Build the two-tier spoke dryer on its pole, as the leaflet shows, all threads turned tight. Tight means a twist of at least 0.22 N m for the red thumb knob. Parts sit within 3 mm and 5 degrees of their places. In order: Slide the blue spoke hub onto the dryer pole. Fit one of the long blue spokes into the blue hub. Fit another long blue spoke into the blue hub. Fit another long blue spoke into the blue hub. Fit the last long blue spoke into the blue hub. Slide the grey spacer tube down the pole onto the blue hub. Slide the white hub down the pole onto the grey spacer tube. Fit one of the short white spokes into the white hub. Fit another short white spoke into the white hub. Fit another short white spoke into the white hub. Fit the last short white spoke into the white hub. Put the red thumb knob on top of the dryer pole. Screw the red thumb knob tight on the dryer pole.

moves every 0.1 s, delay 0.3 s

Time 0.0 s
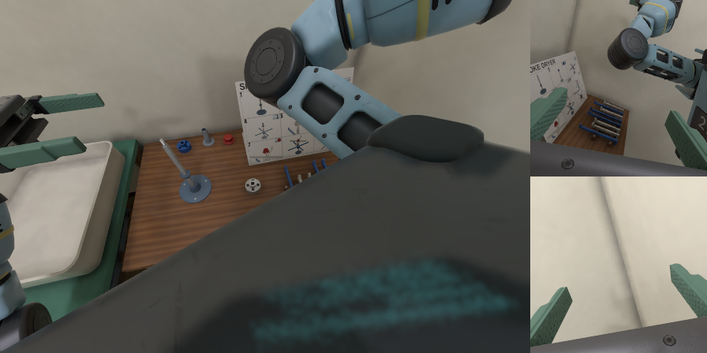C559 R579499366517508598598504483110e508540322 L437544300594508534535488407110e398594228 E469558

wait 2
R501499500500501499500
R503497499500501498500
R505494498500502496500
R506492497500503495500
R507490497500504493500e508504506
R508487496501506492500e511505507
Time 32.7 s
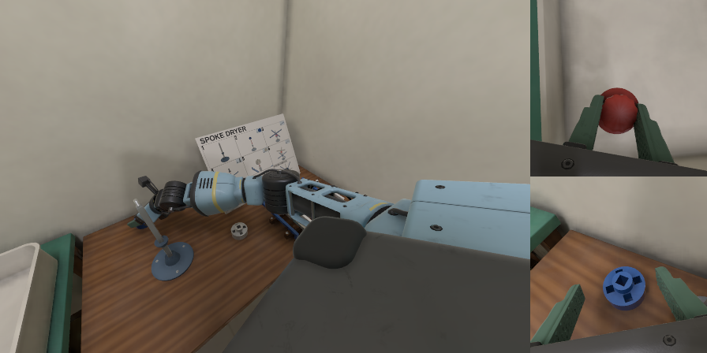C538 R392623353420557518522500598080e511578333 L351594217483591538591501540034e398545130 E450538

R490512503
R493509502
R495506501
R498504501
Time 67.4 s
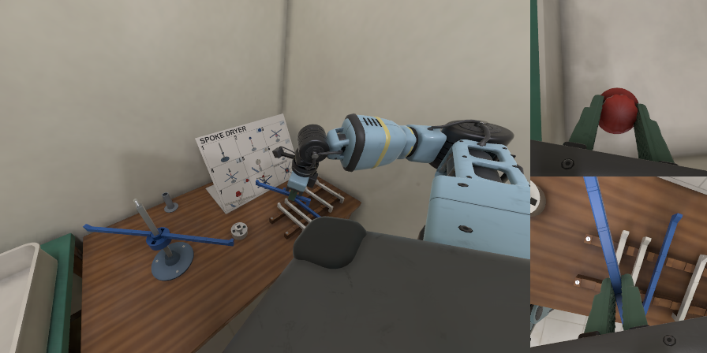C538 R518601352487597520529485595009e602547334 L351594217483591538591501540034e398545130 E450538

R454486464508468496500e447501524
R454488463508467496500e440501520
R454490462508466495500e435501516
R453490463509466494500e432498512
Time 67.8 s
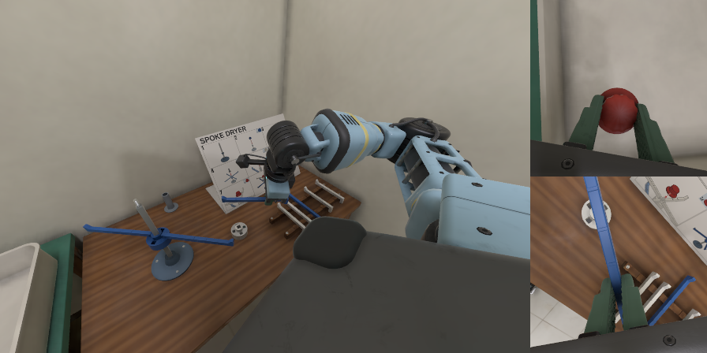C538 R500594339483596524489474596009e587549343 L350594217483591538591501540034e398545130 E450538

R453491463509466494500e431495505
R454491462509467494500e432493499
R454491462509468494500e433492493
R453497466504470492500e440494489
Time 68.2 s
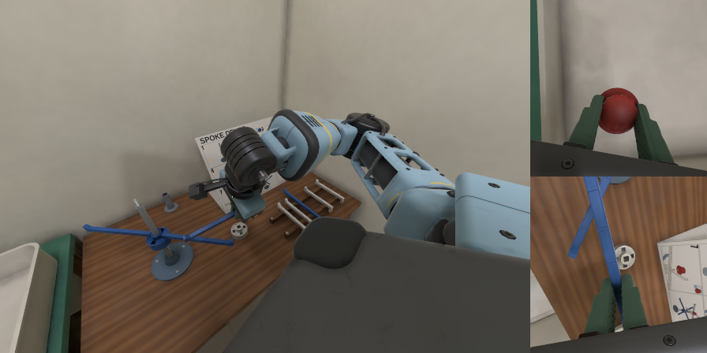C538 R477589321477594527436465569009e551548351 L351594217483591538591501540034e398545130 E450538

R452503471497473489500
R454511476488478486500
R457516481482482484500
R463516487482486486500
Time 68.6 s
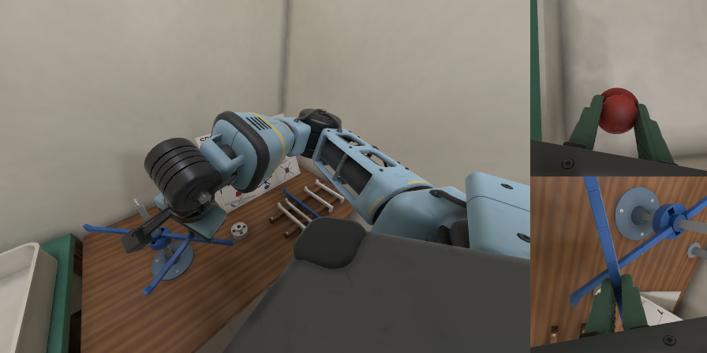C538 R456587306478595521409472531009e524545346 L351594217483591538591501540034e398545130 E450538

R472513491485491489500
R485508495491496494500
hold
hold
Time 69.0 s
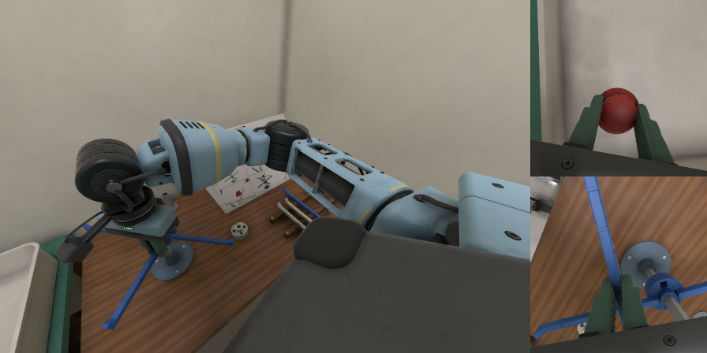C538 R442593300496600497401496514009e511549340 L351594217483591538591501540034e398545130 E450538

hold
hold
hold
R500500501
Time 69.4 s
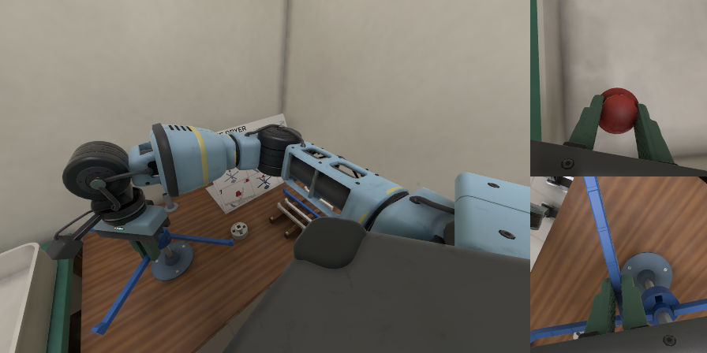C538 R439594299499600491401500512009e508551338 L351594217483591538591500540034e398545130 E450538

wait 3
R485502500
R472504499
R472505499
R479505499
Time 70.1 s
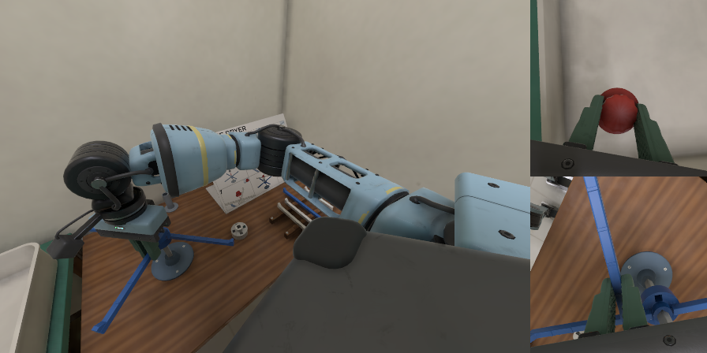C538 R437594299499600491401500513009e506551337 L351594217483591538591501540034e398545130 E450538

R490507501
R498509502
R500508502
R500507501
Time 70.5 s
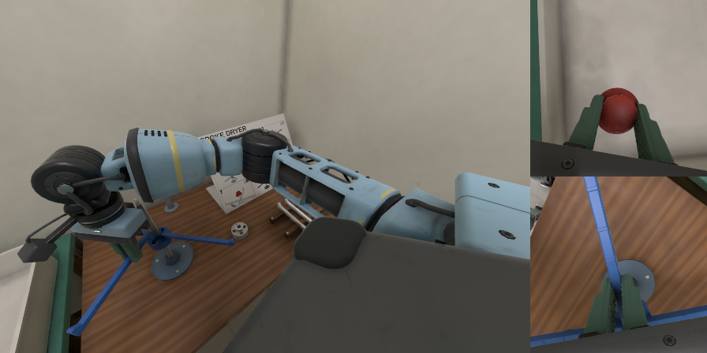C538 R428597299499600491401500513009e499551332 L351594217483591538591500540034e398545130 E450538

R500507501
R500506500
hold
hold
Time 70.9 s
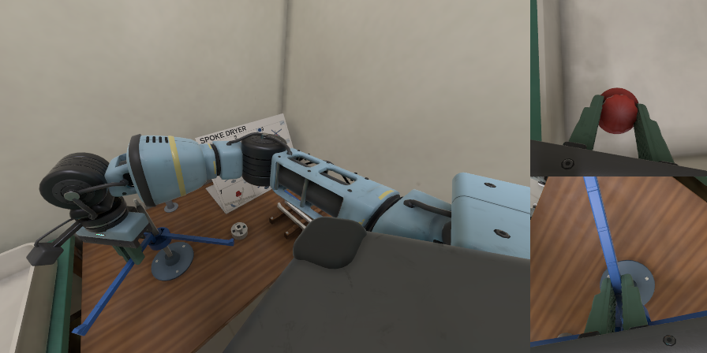C538 R428600300499600491401500513009e500553332 L351594217483591538592500540034e398545130 E450538

R500501500499500500500
hold
hold
R500503500
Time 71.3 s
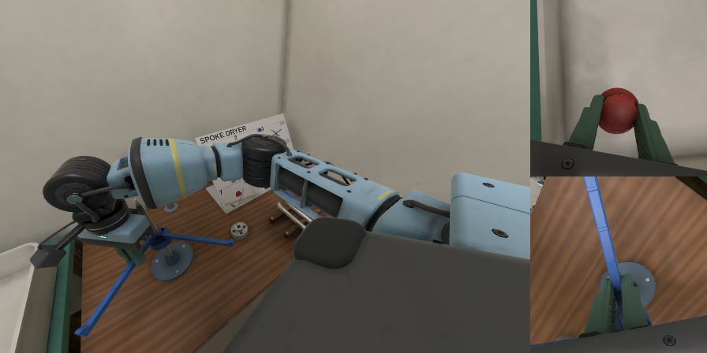C538 R428601300499600491401500513009e500554332 L351594217483591538591500540034e398545130 E450538

R500507501
R500507501
R499505501500500500517
R499503500
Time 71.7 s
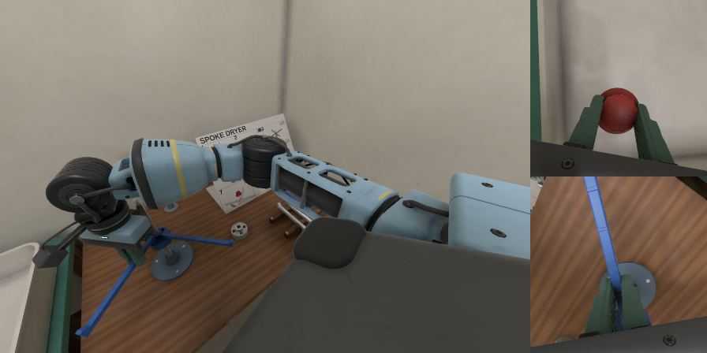C538 R428602300499600491401500513009e500554332 L351594217483591538591500540034e398545130 E450538

hold
R500500500
hold
hold
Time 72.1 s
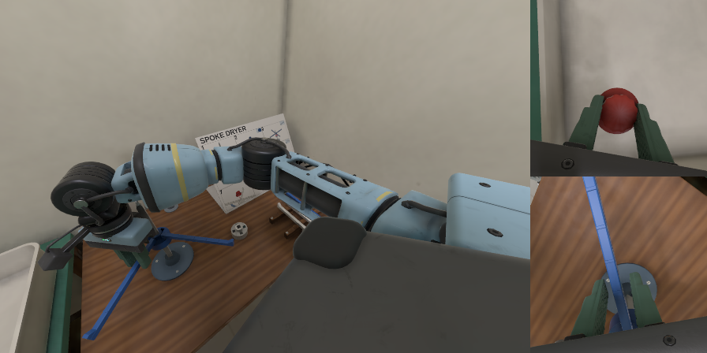C538 R428604300499600491401500513026e500555332 L351594217483591538591501540034e398545130 E450538

R502491500501500501500
R505481500502501501500
R512470501504504503500
R521464502507508506500
R530459504510512510500
R538457505511514512500
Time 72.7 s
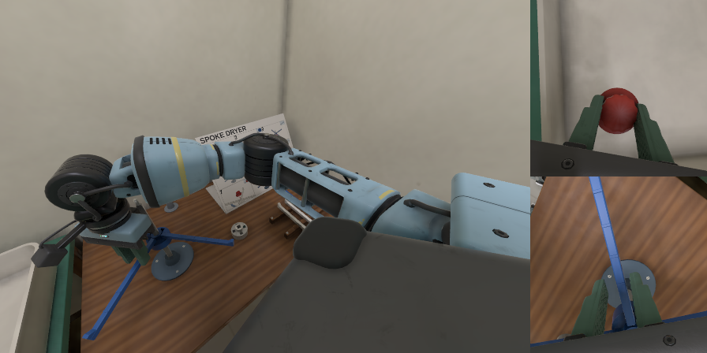C538 R430597300496600494401497515026e502551334 L351594217483591538592500540034e398545130 E450538

R543460506511516512500
R545468510509518511500
R546482516505520509500e542487516
R548497522501523506500
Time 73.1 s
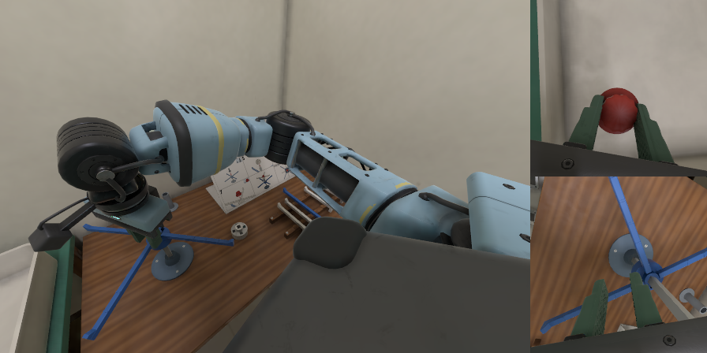C538 R446579302480597512408477533026e515541342 L351594217483591538592500540034e398545130 E450538

R550511527497526503500
R551521531495527501500
R551524533494528501500
R551524532495528501500
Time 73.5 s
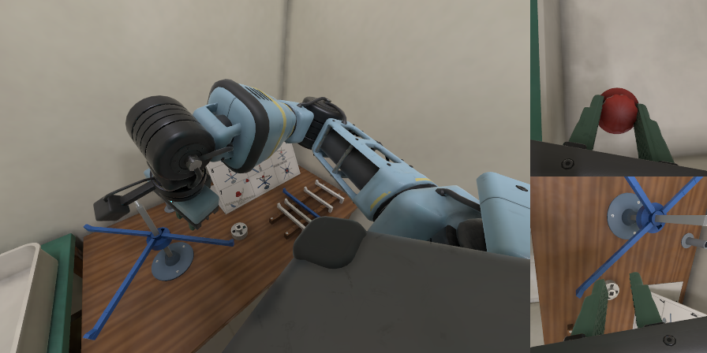C538 R466576311476594523427467560026e535540349 L350594217483591538592500540034e398545130 E450538

R552524532496528501500
R552524532496528502500
R550524532496529502500
R549524532495530502500
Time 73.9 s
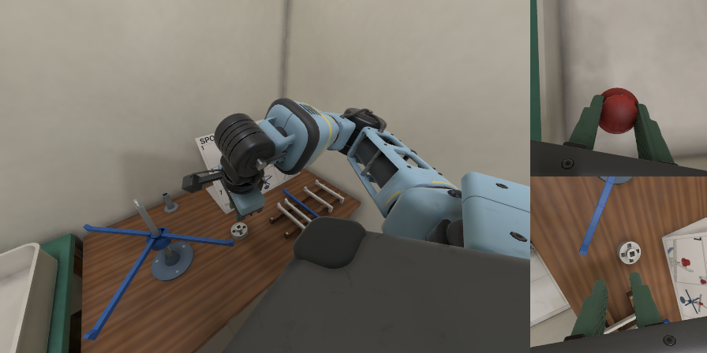C538 R489587325484596524460471587026e563547350 L350594217483591538592500540034e398545130 E450538

R548526533494531504500
R546527534493533505500
R545528535492534504500
R543529535491535504500e534494476
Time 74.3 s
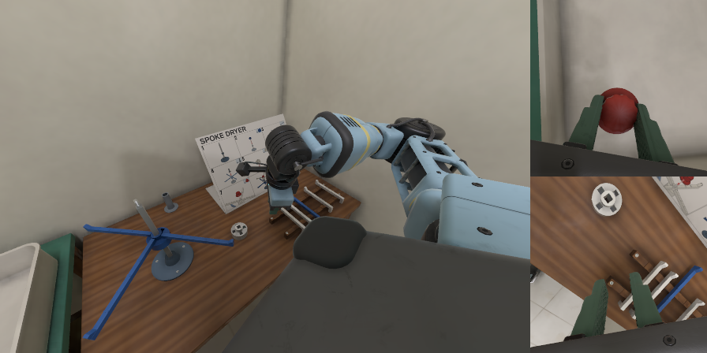C538 R511598340490597522504478597026e592549341 L350594217483591538592500540034e398545130 E450538

R541529535491535504500e526497480
R539527533492534504500
R533522527493528502500
R525517520495521501500
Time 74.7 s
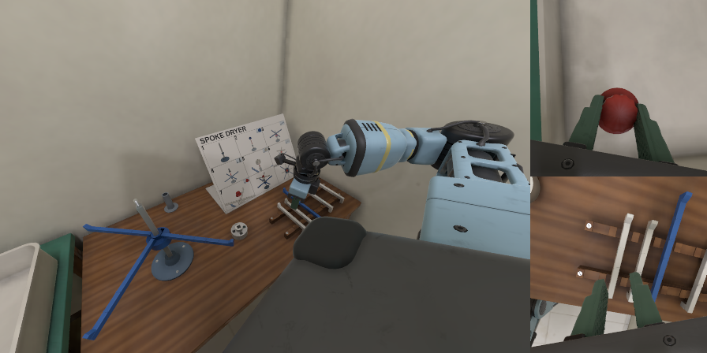C538 R530610355494599513555492583026e608546329 L351594217483591538591500540034e398545130 E450538

R513508511498511500500
R504502504499503500500
R499500500500500500500
hold
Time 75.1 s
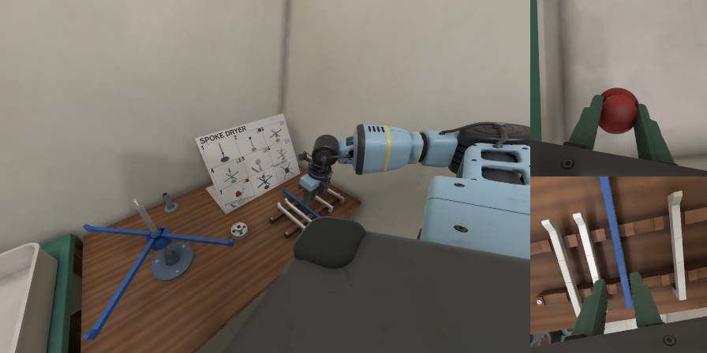C538 R541618364495600507579500562026e611545326 L351594217483591538591501540034e398545130 E450538

hold
hold
hold
hold
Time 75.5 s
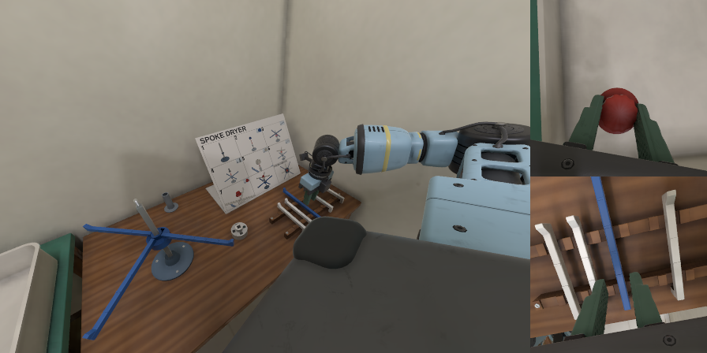C538 R541618364495600507579500562026e611545326 L351594217483591538591500540034e398545130 E450538

R500500499
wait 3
R500506500
R500513500
R500516500
R500516501
R500517501
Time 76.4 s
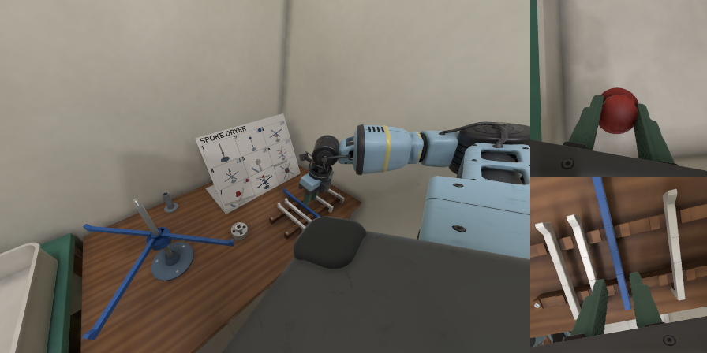C538 R541619364494600507579500562026e611545327 L351594217483591538591500540034e398545130 E450538

R499517500
R499514500
R500509500
hold
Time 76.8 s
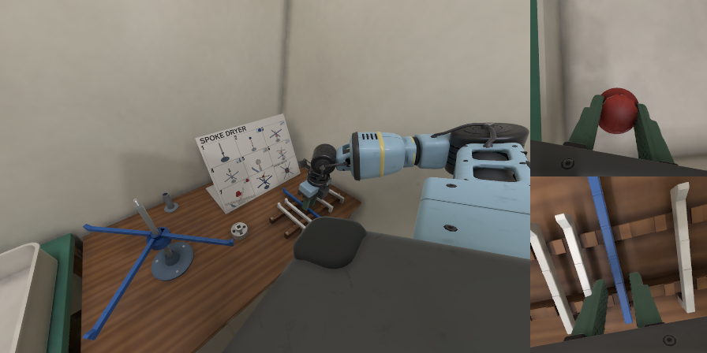C538 R541626364495600507579500562026e609546328 L351594217483591538591501540034e398545130 E450538

hold
R500500500500500500474
hold
hold
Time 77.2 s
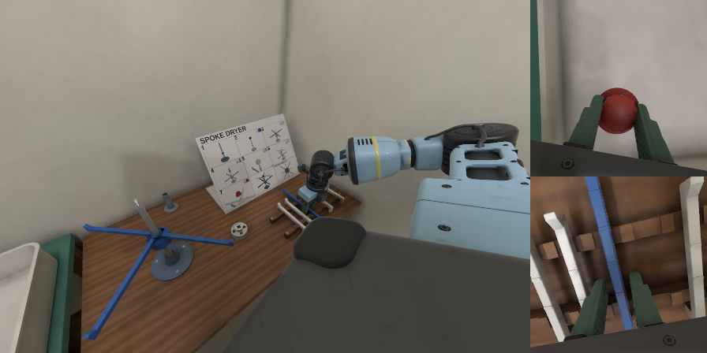C538 R541630364495600507579500562026e608546329 L351594217483591538591501540034e398545130 E450538

hold
hold
hold
R500492500
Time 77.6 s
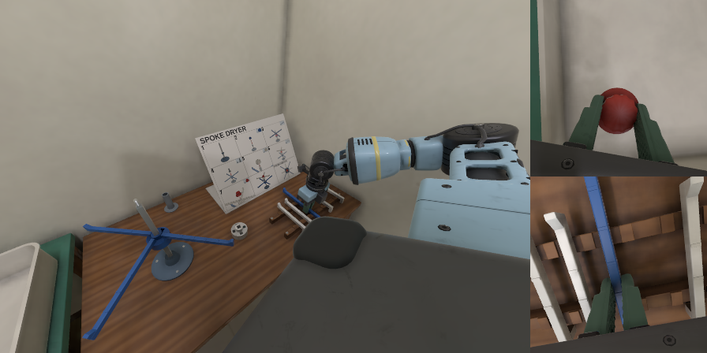C538 R541630364495600507579500562009e608546329 L351594217483591538591500540034e398545130 E450538

R499483500
R492475498501503501500
R483472496503507502500
R470473494505511504500
R459475491506515506500
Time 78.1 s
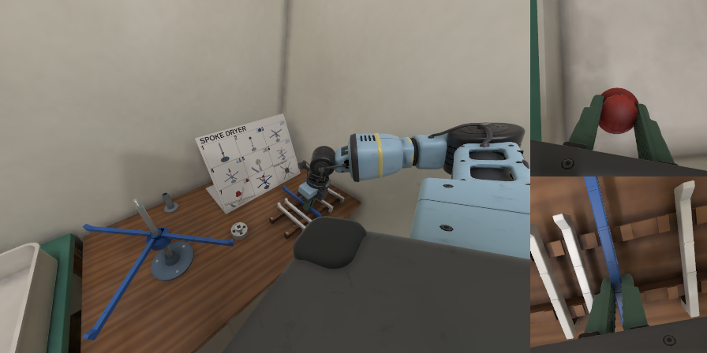C538 R540625364494600508579500561009e609546328 L351594217483591538591501540034e398545130 E450538

R450477488507518508500
R446478487507519509500
R445479486505517508500
R445480485503514507500e457507526
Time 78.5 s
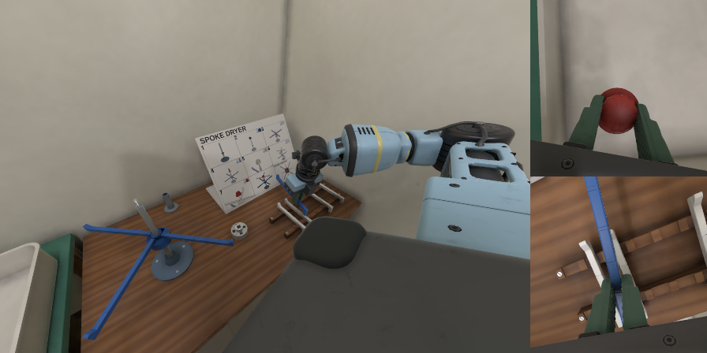C538 R526614361490598517589502545009e606546331 L351594217483591538591501540034e398545130 E450538

R444481484501511506500e451503525
R444481484499508505500
R445483482497507504500
R446483481496507502500
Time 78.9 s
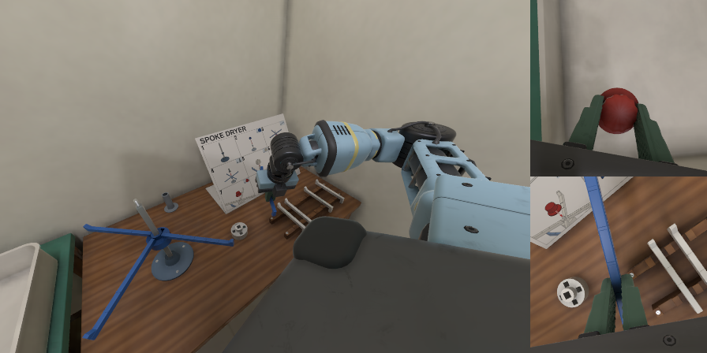C538 R498604353483595527597511522009e584550344 L350594217483591538591501540034e398545130 E450538

R447486479495509499500
R448489476493510496500e433496505
R450492474491511494500e431494498
R454494473491512492500e433495492
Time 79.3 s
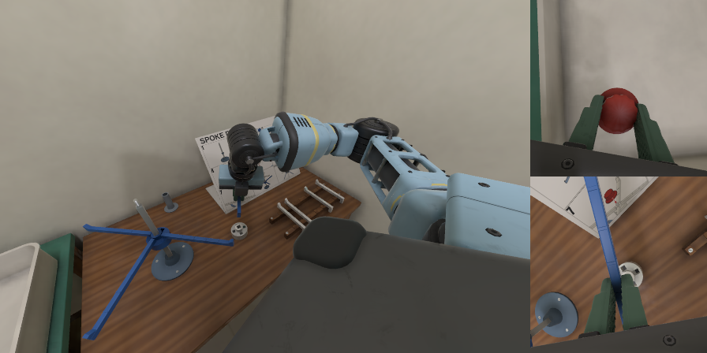C538 R474597345484596523599514509009e558551350 L351594217483591538591501540034e398545130 E450538

R462496477492510492500
R471497483494507494500
R485497491497504497500
R496499497
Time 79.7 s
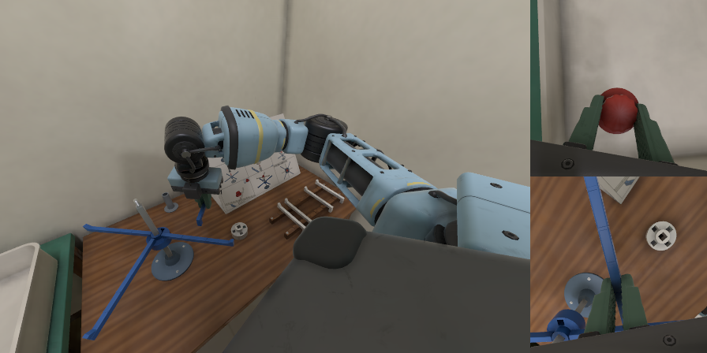C538 R456594335496599512600505493009e535549349 L351594217483591538591501540034e398545130 E450538

hold
hold
hold
hold
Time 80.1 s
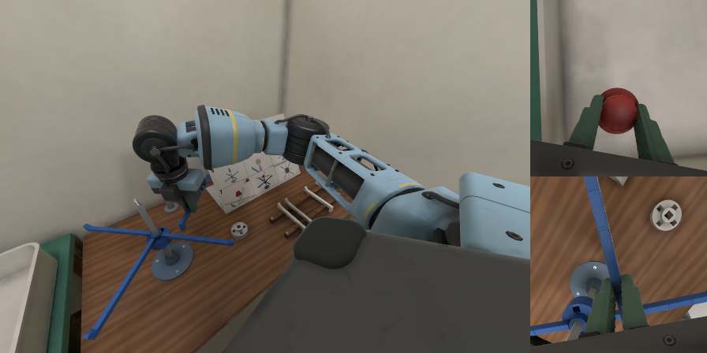C538 R451593331501600508599500488009e524548346 L351594217483591538592501540034e398545130 E450538

R485502504
R469504508
R463505510
R465504510
R474504508
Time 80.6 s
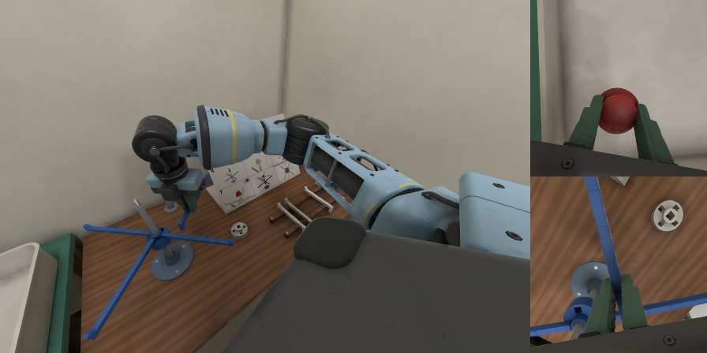C538 R448593332501600508599500488009e522548345 L350594217483591538591501540034e398545130 E450538

R483504504
R491506501
R497508499
R500509499
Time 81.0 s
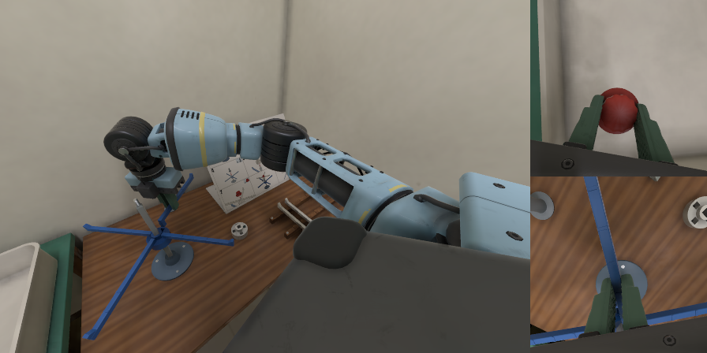C538 R434595336501600508599500488009e510549339 L351594217483591538591501540034e398545130 E450538

R500507499
R500506499
R500506499
R500504500
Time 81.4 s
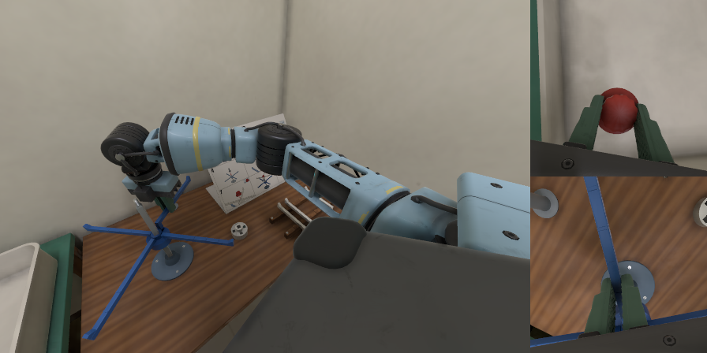C538 R432599336501600508599500488009e508550338 L351594217483591538592500540034e398545130 E450538

hold
hold
R500504500
R500508500
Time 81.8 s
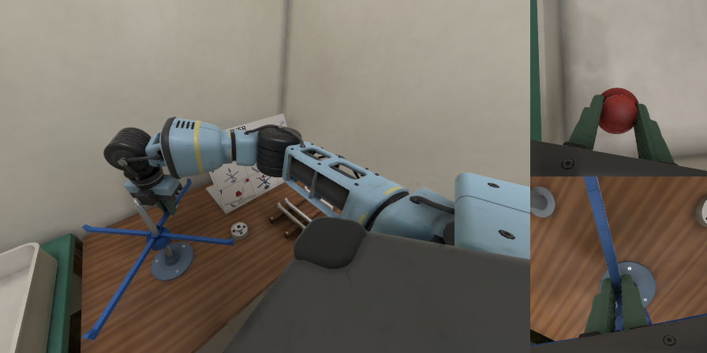C538 R432601336501600508599500488009e508551338 L351594217483591538591500540034e398545130 E450538

R500508500
R500505500500500500517
hold
R500501500
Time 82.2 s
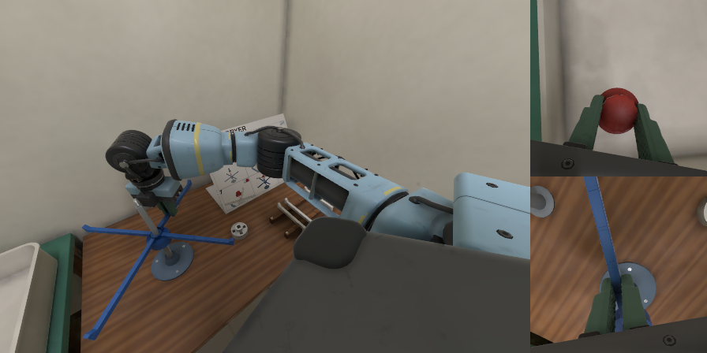C538 R432603336501600508599500488009e508553338 L351594217483591538591500540034e398545130 E450538

hold
hold
hold
R499492501500499501500
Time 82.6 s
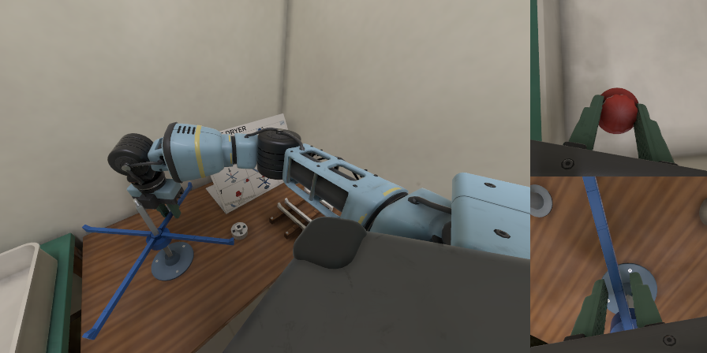C538 R432604336501600508599500488026e508553338 L351594217483591538591500540034e398545130 E450538

R498484502500497502503
R495478507502491504500
R490476513504485507505
R485479520506478510500
R481484525508471512505
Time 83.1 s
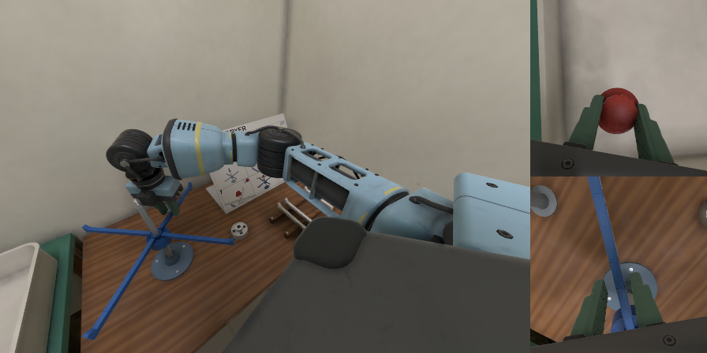C538 R431600337498600509600502492029e509550339 L351594217483591538591500540034e398545130 E450538

R478494529510468512500
R477504531512467510506
R476517533513466508500
R476526534515466506505
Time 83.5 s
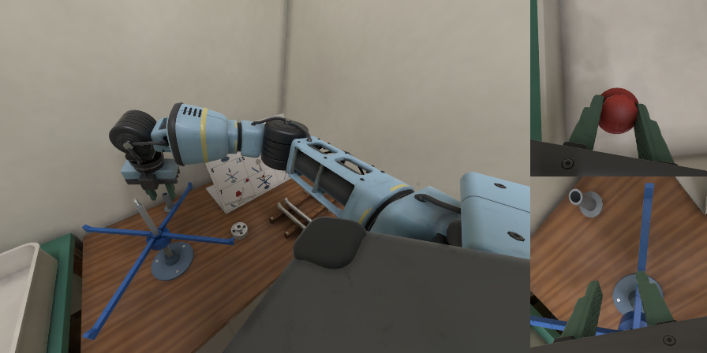C538 R425592344482597514596515523039e512548340 L351594217483591538592500540034e398545130 E450538

R478534533516467505500
R481536530515469505500
R485533525513475504500
R489525519511482503500
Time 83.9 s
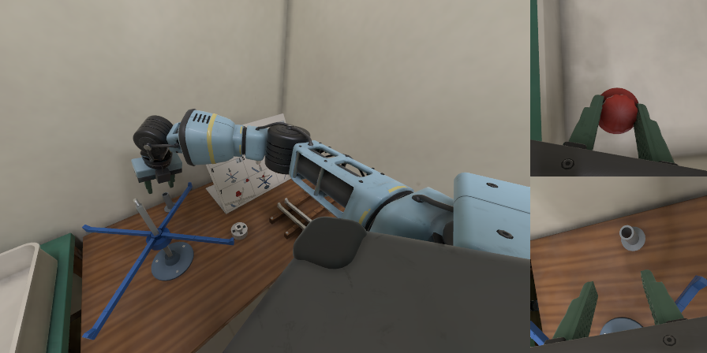C538 R414599361460590518566514574050e512554340 L351594217483591538591501540034e398545130 E450538

R494515510507490502500
R498505503503497501503
hold
R500500500500500500500
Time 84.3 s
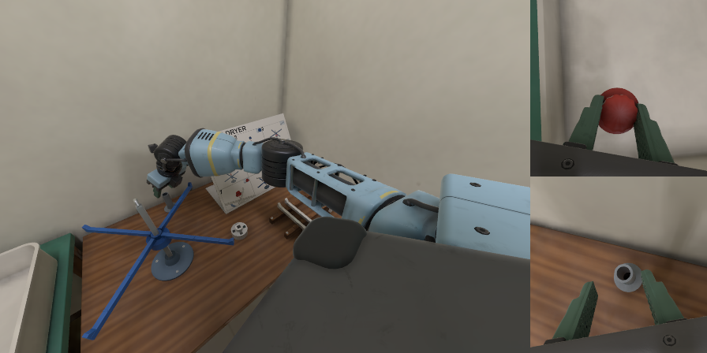C538 R408612370449584519537501593050e510561338 L351594217483591538591501540034e398545130 E450538

hold
hold
hold
R497511501
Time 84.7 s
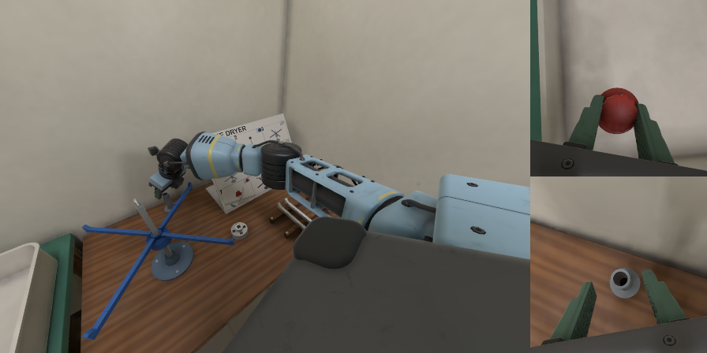C538 R408612371449584519536500593053e510561338 L351594217483591538591501540034e398545130 E450538

R495521503
R493524503
R493520503
R495516501
R497509502500500500500
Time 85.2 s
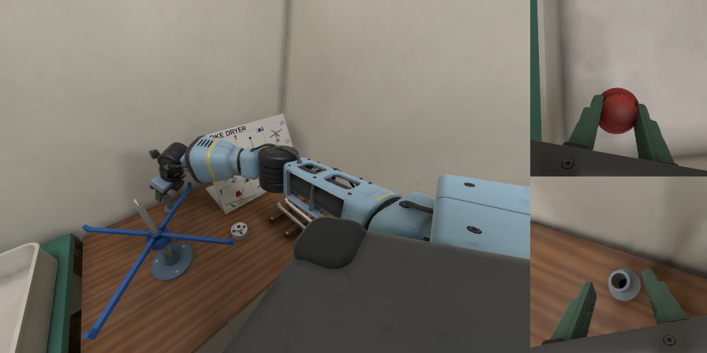C538 R407617371449584519536500593053e508563336 L351594217483591538591501540034e398545130 E450538

R499504501
hold
hold
R500500500500500500460
